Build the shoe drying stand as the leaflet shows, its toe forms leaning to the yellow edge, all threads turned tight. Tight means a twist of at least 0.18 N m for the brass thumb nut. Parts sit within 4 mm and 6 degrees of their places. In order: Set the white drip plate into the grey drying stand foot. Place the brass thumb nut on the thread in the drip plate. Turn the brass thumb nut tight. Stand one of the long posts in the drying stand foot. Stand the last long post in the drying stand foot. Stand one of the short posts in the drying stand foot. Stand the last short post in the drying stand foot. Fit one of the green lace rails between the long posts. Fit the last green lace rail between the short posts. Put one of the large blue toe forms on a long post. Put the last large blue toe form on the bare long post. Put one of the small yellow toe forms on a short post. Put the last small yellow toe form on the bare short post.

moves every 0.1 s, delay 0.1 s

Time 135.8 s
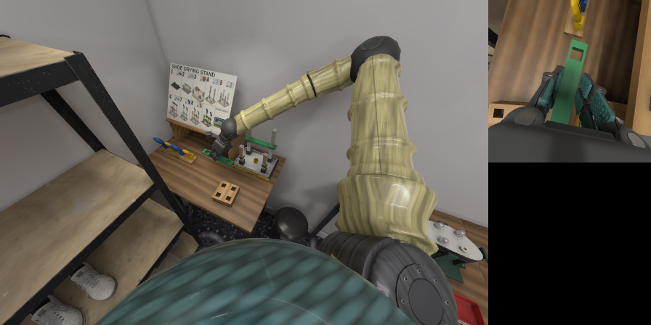C549 R464652397458588523549500587031e590538374 E475548

R540466498
R542468500499498499500
R543472502e552504470
R545477504500498500500
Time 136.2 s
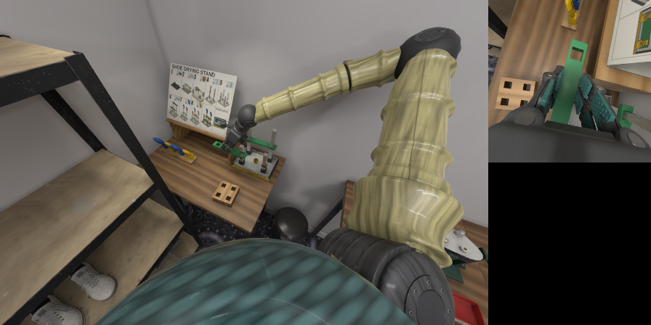C549 R481637397457588522546500589031e612533362 E475548

R548487507500498500500
R548499509
R538513508
R526521507500499499500
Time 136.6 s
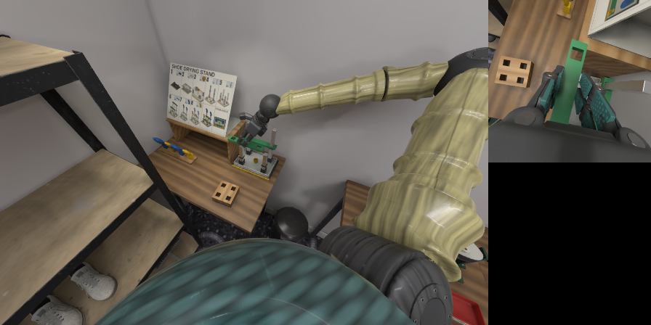C549 R502630400457588521544500590031e633541349 E475548

R514521504
R505516501
R501508500
hold
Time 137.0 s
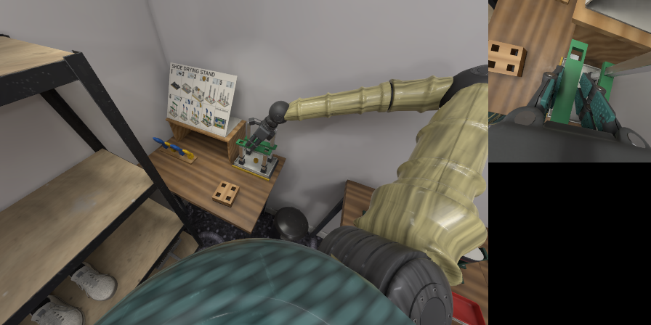C549 R509639402457588521543500590031e638547346 E475548

R499500499
hold
hold
hold
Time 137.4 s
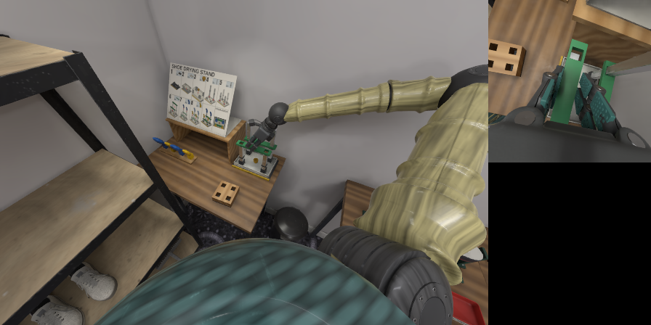C549 R509640402457588521543500590031e638547346 E475548

hold
hold
R499499499
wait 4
R500502499
R500504499499501500500
R499505499
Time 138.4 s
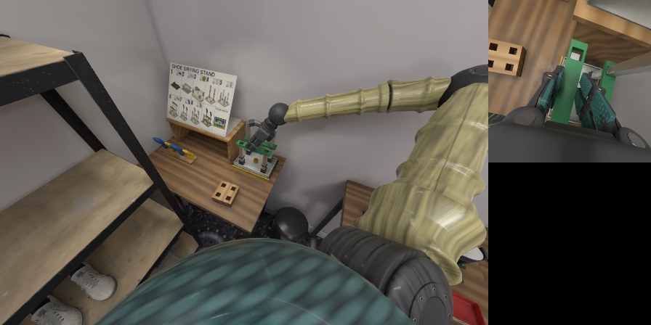C549 R509640402457588521544500590031e638547347 E475548

R499505499500500500500
R500504499
R500504499
R499504500
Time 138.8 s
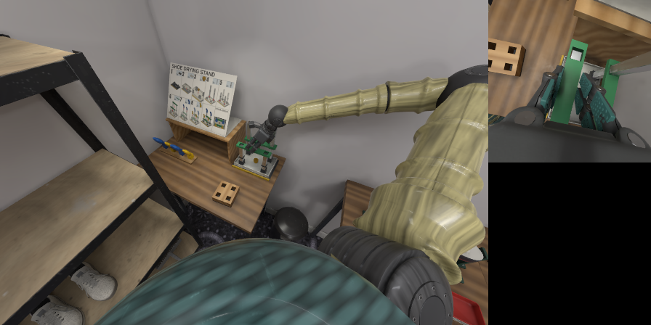C549 R509642401457588520544501590031e637547347 E475548

R499503500
hold
hold
hold
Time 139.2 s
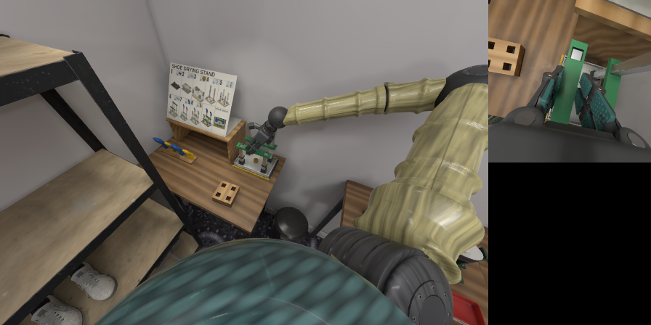C549 R509644401457588520544501590031e637547348 E475548

R500509500
R500520500
R499525499
R499525499
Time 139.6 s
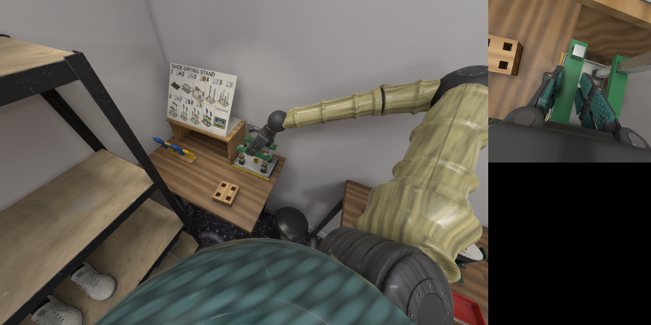C549 R509649402457588520544501590031e636548349 E475548

R500523499
R500519500
R500515500
R500511499
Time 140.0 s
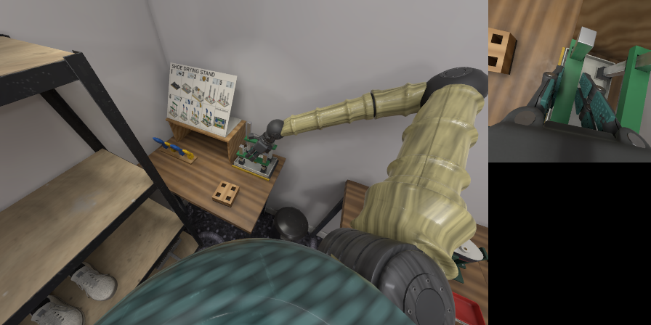C549 R509659402457588520544501590031e633550352 E475548

R500506499
hold
hold
hold
R499500499500500500515
